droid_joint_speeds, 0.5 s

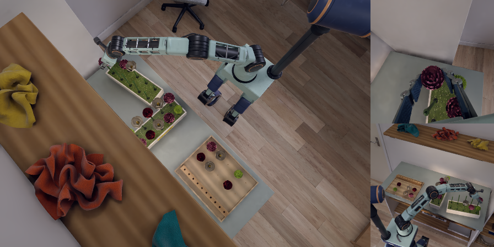R joints 35 52 -27 55 15 42 11, 540 -617 217, 25 -52 -81, -90 -43 0, 55. Torso joints 302. Base. Camera 647 80 1260, -13 -12 -98, -66 75 0

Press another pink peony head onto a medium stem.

[0.00, 0.03, 0.01, 0.03, 0.00, -0.05, 0.00, 0.67, 0.000, 0.000, 0.000, 0.000]
